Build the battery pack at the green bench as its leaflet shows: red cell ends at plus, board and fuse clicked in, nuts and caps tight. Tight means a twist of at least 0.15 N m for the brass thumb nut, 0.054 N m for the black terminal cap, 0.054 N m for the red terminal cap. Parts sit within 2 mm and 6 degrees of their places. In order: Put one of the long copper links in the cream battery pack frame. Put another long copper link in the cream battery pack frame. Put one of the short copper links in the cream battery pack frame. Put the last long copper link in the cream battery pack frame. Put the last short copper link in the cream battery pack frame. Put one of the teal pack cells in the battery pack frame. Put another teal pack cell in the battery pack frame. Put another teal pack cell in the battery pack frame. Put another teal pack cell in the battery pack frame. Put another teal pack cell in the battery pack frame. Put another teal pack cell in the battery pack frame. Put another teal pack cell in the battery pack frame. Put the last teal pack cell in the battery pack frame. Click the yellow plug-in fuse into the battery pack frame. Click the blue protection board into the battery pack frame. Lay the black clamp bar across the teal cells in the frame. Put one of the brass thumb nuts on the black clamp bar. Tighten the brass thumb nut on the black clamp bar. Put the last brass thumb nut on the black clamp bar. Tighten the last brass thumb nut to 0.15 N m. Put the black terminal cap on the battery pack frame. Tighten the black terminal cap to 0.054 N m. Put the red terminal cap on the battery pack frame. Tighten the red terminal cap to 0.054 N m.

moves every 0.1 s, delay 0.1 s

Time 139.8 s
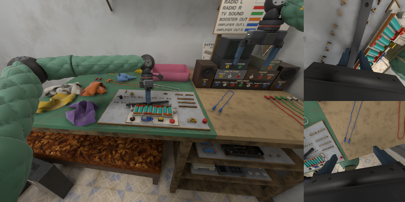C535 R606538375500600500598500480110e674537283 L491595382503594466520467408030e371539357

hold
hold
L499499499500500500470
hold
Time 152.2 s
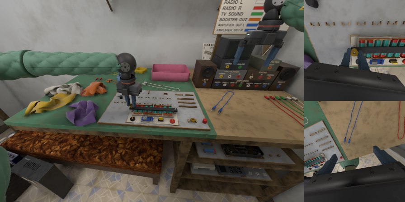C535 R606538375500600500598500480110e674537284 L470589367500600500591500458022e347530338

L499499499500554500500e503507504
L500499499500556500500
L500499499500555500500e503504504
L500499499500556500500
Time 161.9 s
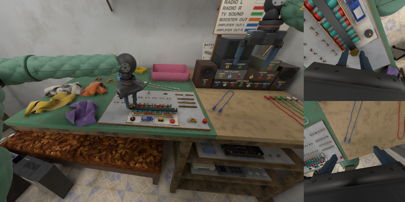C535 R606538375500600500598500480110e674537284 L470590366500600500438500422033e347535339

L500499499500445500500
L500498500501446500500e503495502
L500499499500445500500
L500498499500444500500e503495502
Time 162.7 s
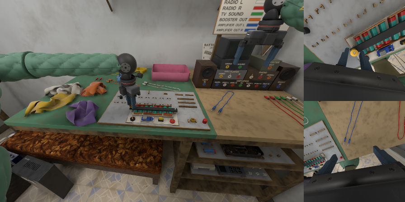C535 R606538375500600500598500480110e674537284 L470589367500600500575500434033e347531338

L500499499500446500500
L500498499500445500500e504494502
L500499499500445500500
L500498499500445500500e503495502
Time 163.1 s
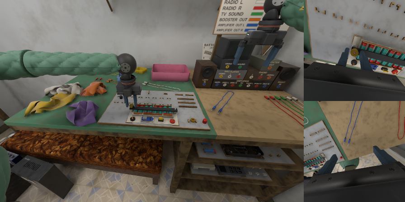C535 R606538375500600500598500480110e674537284 L470589367500600500599500517033e347528338

L500499499500444500500
L500498499500445500500e504494502
L499499499500446500500
L499498499501455500467
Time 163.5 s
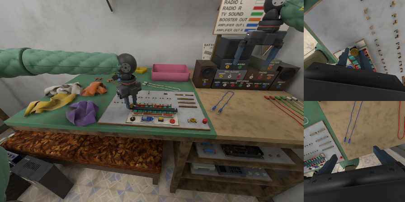C535 R606538375500600500598500480110e674537284 L470589366500600500564500577033e347526338

L500499499501476500500
hold
hold
hold
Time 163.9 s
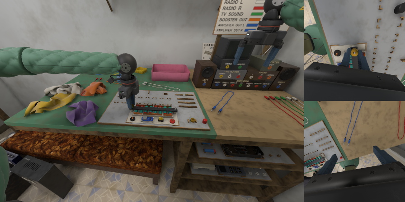C535 R606538375500600500598500480110e674537284 L470589367500600501537500593022e348526337

L499499499
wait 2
L499499499500522500500e503501503
L499499499500544500500
L500499499500555500500e502507504
L500499499500555500500
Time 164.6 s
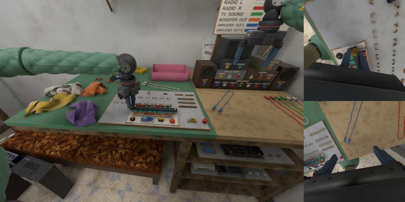C535 R606538375500600500598500480110e674537284 L470590367500600501564500577022e347526337

L500499499500554500500e503506504
L499499499500554500500
L499499499500554500500
L500499499500554501500e502506505
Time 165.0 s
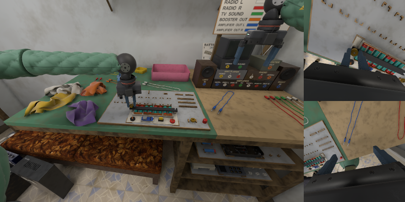C535 R606538375500600500598500480110e674537284 L470589366500600501600500498022e347530338

L500499499500556501500
L500499499500555500500e503505504
L500499499500554500500
L500499499500555500500
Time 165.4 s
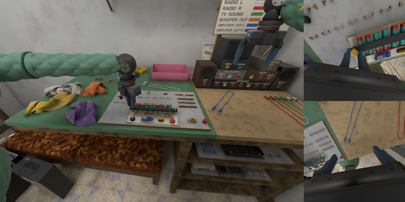C535 R606538375500600500598500480110e674537284 L470589366500600500567500426022e347532338

L500499499500555500500e503505504
L500499499500555500500
L500499499500554500500
L500499499500554500500e503506504
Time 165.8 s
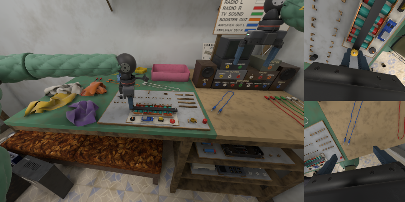C535 R606538375500600500598500480110e674537284 L470589367500600500493500400022e347534339

L500499499501555500500
L500499499501554500500
L500499499500554500500e503506504
L500499499500554500500
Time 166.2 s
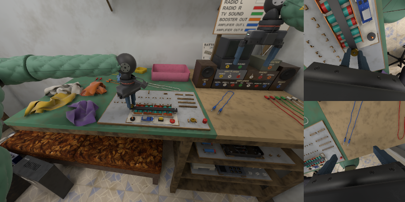C535 R606538375500600500598500480110e674537284 L470589367500600500423500436022e347536339

L500499499500554500500e503505504
L500499499500556500500
L500499499500556500500e503506504
L500499499500555500500
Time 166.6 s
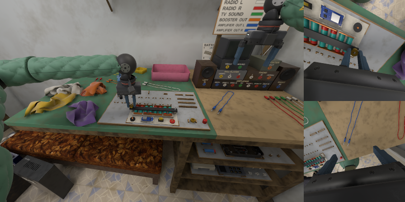C535 R606538375500600500598500480110e674537284 L470590367500600500401500511022e347538340

L500499499500555500500e502504503
L500499499500556500500
L500499499500553500515
L500499499500539500511
